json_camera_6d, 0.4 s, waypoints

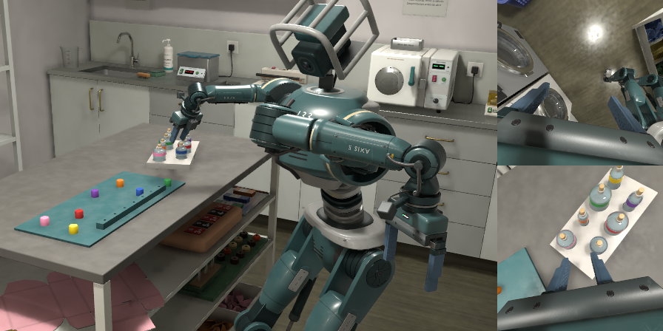R -258 -101 2124, -39 70 59, 67 -22 71, 39. L 292 187 1058, -4 95 32, -39 -31 87, 110. Base. Camera 706, 4 -95 -32
{"right": {"position": [-0.258, -0.101, 2.124], "rotation": [-0.626, -0.678, 0.386, 0.673, -0.220, 0.706], "gripper": 0.039}, "left": {"position": [0.292, 0.187, 1.058], "rotation": [-0.921, 0.090, -0.379, -0.387, -0.307, 0.869], "gripper": 0.110}, "base": [0.000, 0.000, 0.000]}

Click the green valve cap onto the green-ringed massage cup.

{"right": {"position": [-0.264, -0.081, 2.055], "rotation": [-0.828, -0.557, 0.071, 0.285, -0.309, 0.908], "gripper": 0.039}, "left": {"position": [0.292, 0.187, 1.058], "rotation": [-0.921, 0.090, -0.378, -0.387, -0.308, 0.869], "gripper": 0.110}, "base": [0.000, 0.000, 0.000]}
